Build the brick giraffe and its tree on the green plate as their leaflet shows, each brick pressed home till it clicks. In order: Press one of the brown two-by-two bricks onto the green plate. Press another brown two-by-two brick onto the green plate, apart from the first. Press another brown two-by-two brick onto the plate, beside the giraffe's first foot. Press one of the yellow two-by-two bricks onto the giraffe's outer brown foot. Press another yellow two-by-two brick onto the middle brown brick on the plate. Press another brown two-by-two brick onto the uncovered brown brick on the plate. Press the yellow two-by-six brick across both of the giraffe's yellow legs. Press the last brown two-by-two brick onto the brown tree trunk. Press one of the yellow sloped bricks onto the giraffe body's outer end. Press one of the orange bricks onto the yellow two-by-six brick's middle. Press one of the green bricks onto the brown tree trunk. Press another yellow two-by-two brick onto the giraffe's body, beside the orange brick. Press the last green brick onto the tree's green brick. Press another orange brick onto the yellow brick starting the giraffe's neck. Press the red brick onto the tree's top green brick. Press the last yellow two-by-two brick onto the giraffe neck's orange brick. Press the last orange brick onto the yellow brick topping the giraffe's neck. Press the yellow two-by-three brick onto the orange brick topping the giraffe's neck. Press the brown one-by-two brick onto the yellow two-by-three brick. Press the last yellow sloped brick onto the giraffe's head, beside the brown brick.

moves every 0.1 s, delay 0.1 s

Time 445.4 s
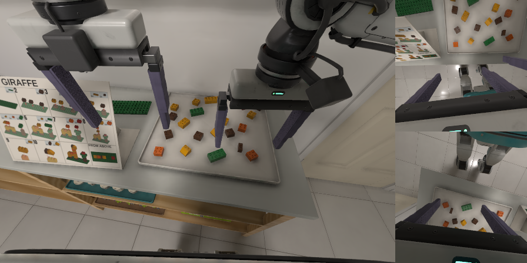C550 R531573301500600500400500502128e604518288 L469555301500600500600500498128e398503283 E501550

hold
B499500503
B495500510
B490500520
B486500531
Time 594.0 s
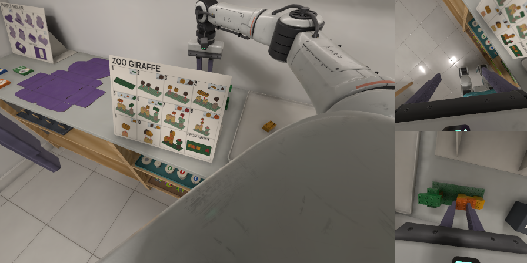C551 R509601402500600500403500525030e554532342 L432554265500600500580500560128e388503207 E463552

R500514500499499500500
R500514500
hold
hold
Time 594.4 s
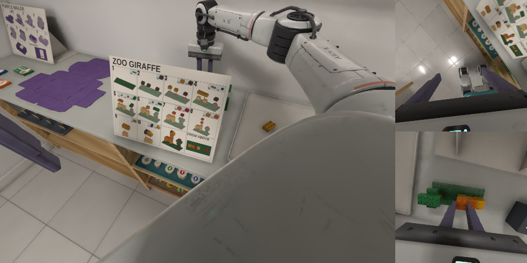C551 R509602402500600500403500525030e553533342 L432554265500600500580500560128e388503208 E463552

R500507500
R500502500499500500512
R500501500
hold
hold
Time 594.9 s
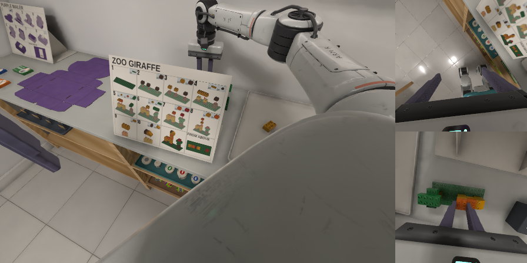C552 R509602401500600500403500525030e554532341 L432554265500600500580500561128e388503207 E463552

R500499500
R500492499
R502484499
R510477498501502500500e515486498
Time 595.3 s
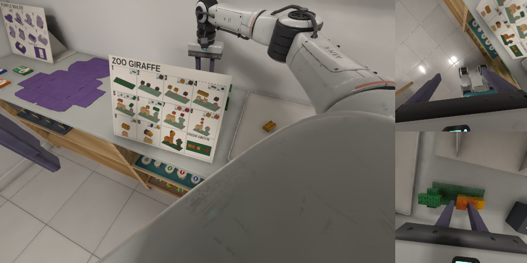C552 R509601401500600499403500525042e554532341 L432554265500600500580500560128e388503207 E463552

R520473495501505500500
R534478491500508500500
R545487489500511500500
R551496488501513499500
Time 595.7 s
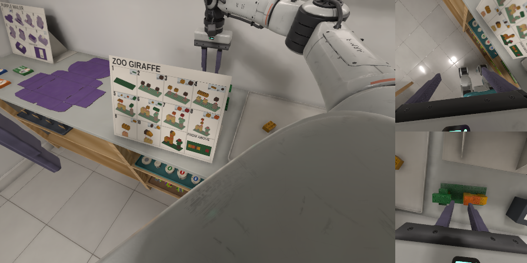C551 R517591399500600501405500531042e565527340 L432554265500600500580500560128e388503207 E463552

R551501487501513499500
R550505487500512500500
R551507487500512499500
R551509487500513499500
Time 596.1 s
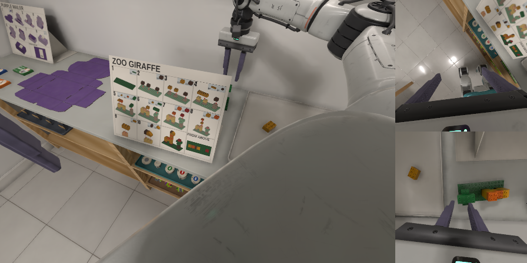C551 R539591394501600503413499549042e586528334 L432554265500600500580500560128e388503207 E463552

R550508487501513499500
R550508487501512499500
R551508487500512499503
R551509487500513499500
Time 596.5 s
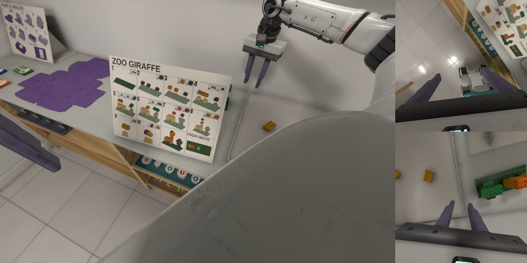C551 R562594388503600504424499565042e602532323 L432554265500600500580500560128e388503207 E463552

R550509487500513499500
R550508487500512499500
R551508487500512499500
R551508487501512498500e516508476
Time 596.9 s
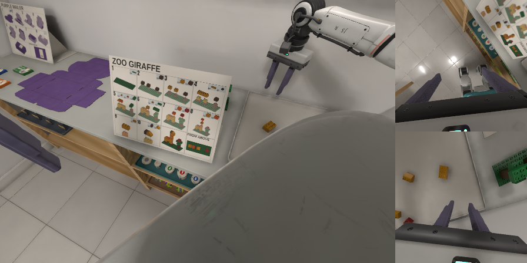C551 R584598383504600504437500578045e613535312 L432554265500600500580500560128e388503207 E463552

R551508487501513498500e514509478
R550508487500513499500e513508477
R550509487500512499500
R550509487500512498500
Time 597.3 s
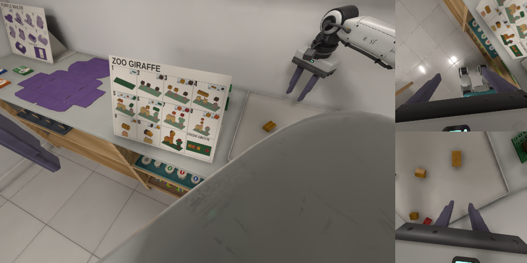C552 R606601377507600504454500589045e620538302 L432554265500600500580500560128e388503207 E463552

R551508487501513498500
R551508487501513498500
R550509487500512498500e504506488
R549510487500512498500
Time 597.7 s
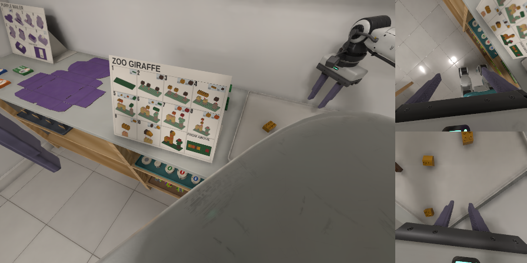C551 R628605371509600503471500596045e624539294 L432554265500600500580500560128e388503207 E463552

R547511487500512498500
R541511489500510498500
R532511492501507499500
R521511495501505499500
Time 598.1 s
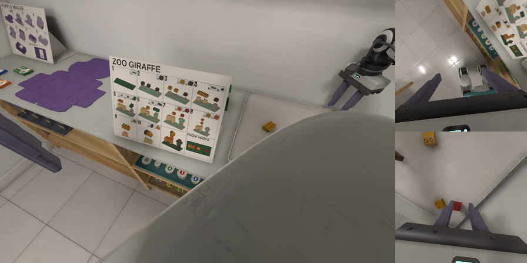C551 R648610366511599501488501599045e625541292 L432555265500600500580500561128e388503207 E463552

R512511497500503499500
R505508499
R501505500
R500503500
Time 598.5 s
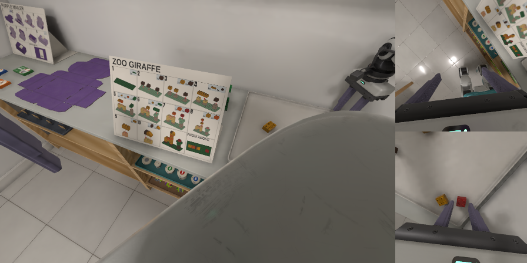C552 R655615364512599501493500600045e625541292 L432554265500600500580500561128e388503207 E463552

R500501500
hold
hold
R501504500
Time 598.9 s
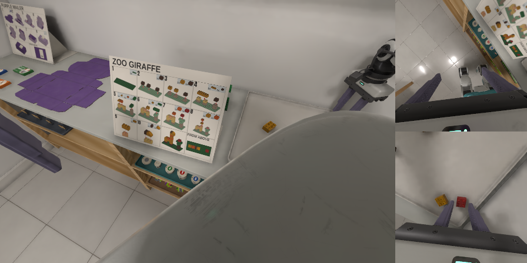C552 R655615364512599501493500600045e625541292 L432554265500600500580500560128e388503207 E463552

R501509500
R501512501500499500500
R500512501
R500509500
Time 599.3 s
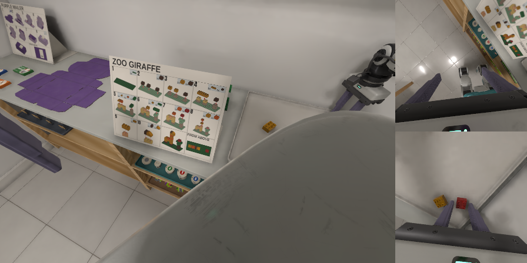C552 R655619364512599501492500600045e624541293 L432554265500600500580500560128e388503207 E463552

R500506500e500505501
R500503500
hold
hold
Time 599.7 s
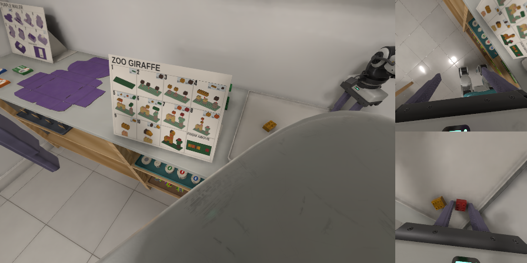C552 R655620365512599501492500600045e624541293 L432553265500600500580500560128e388503207 E463552

R500500500500500500475
hold
hold
hold
hold
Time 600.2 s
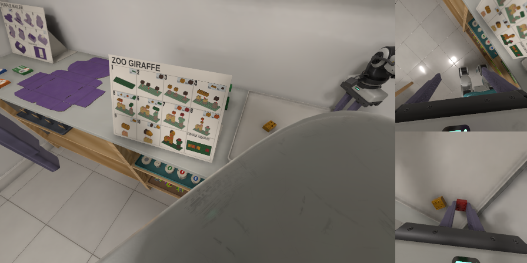C552 R655620365512599501492500600031e624541293 L432553265500600500580500560128e388503207 E463552

hold
R500499500
R498494500
R493489501500501500500
R483483504500502500500
R472480507500502500500
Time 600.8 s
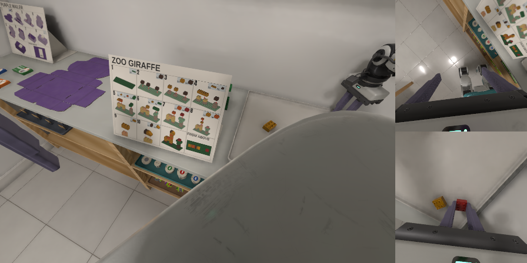C552 R654618365512599501493500600030e625541292 L432553265500600500580500560128e388503207 E463552

R462479509500502500500
R456480511499503500500
R453482512499504500500e495499511
R452484512500504501500e494501514
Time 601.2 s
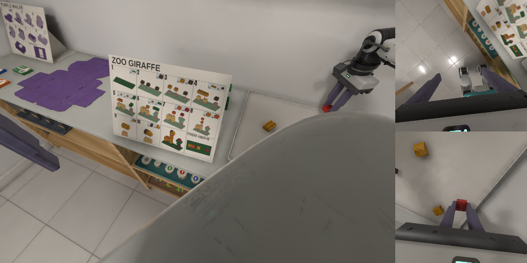C551 R639609368513599501496500600030e624539293 L432553265500600500580500560128e388503207 E463552

R451485512500504501500
R451486512500503500500
R451487512500503500500
R451487512500504501500
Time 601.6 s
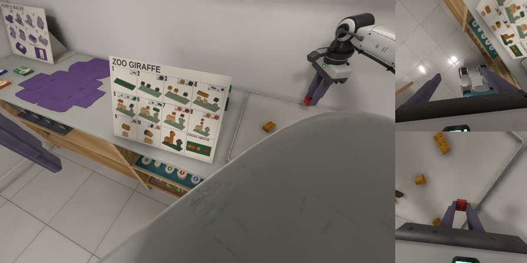C551 R615602374513599500503500600030e620538302 L432555265500600500580500561128e388503207 E463552

R450488512500504501500
R450489512500503501500
R450490512499503501500
R451491512500504500500
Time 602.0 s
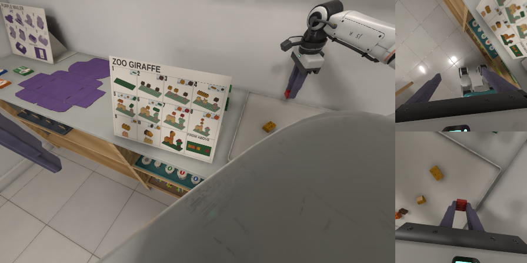C551 R596598379513599499508500600030e615536310 L432555265500600500580500561128e388503207 E463552

R450491513500504500500
R450491513500504501500
R450493512500504501500
R450494512501503500500
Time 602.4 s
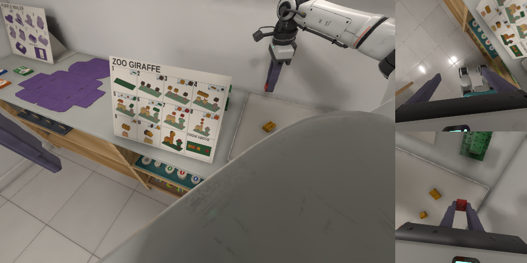C551 R574594384512599498514500599030e605532322 L432555265500600500580500560128e388503207 E463552

R450495512501503500500
R450496513500504501500
R451498513500504501500e461491520
R454500511501503500500
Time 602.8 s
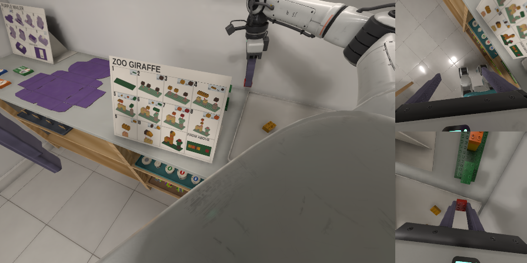C551 R552592389512599497520501598030e590530332 L432555265500600500580500560128e388503207 E463552

R461502510501503500500
R469506508
R480508505500501501500
R489508502
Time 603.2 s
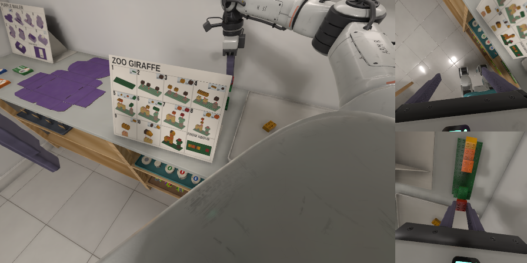C551 R535592394512599497524500597030e574527338 L432554265500600500580500560128e388503207 E463552

R496505501
hold
hold
hold
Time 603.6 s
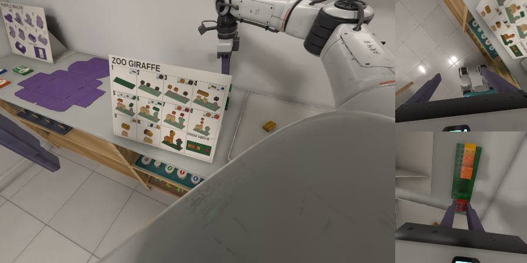C552 R532594394511599497524500597030e572528339 L432554265500600500580500560128e388503207 E463552

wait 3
R501501500500501499500
R501502501
R500504501
R500505500
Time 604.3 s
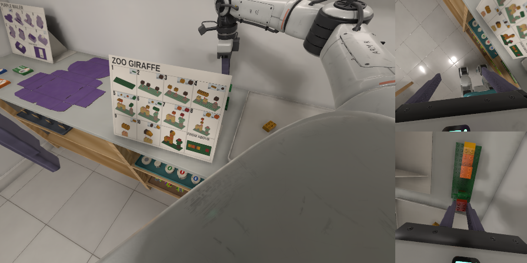C551 R532595395512599497525500597030e571528339 L432554265500600500580500560128e388503207 E463552

R500506500
R500508500
R501512500
R501513500
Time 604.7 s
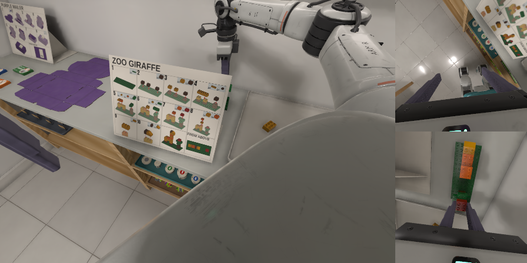C551 R532596395512599497525500597030e572529339 L432554265500600500580500560128e388503207 E463552

R501513500
hold
hold
R501508500
R500504500500500500512
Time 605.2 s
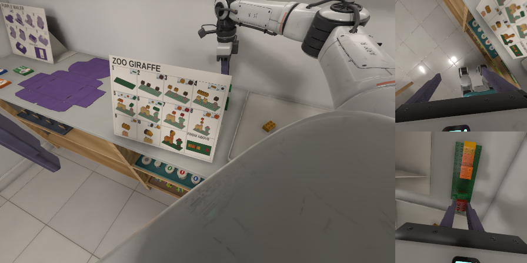C551 R532597395512599497525500597030e571529340 L432554265500600500580500560128e388503208 E463552

R500503500
hold
R500501500
R501498500
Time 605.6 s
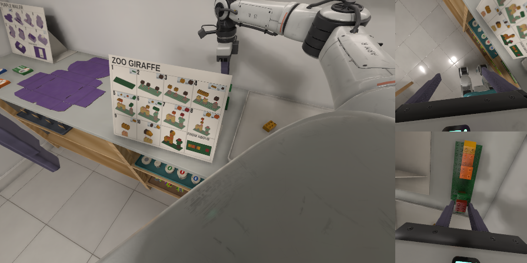C552 R532597394512599497525500597042e572529339 L432554265500600500580500560128e388503207 E463552

R502492499
R505485498500501500500
R516480494500503500500
R528480489500505501500
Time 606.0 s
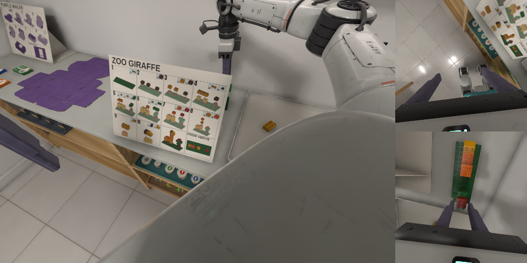C552 R534593394512599497526500597042e573528338 L432554265500600500580500560128e388503207 E463552

R540486485500506501500
R548492482500507501500
R551498481500508501500
R551501480500509501500
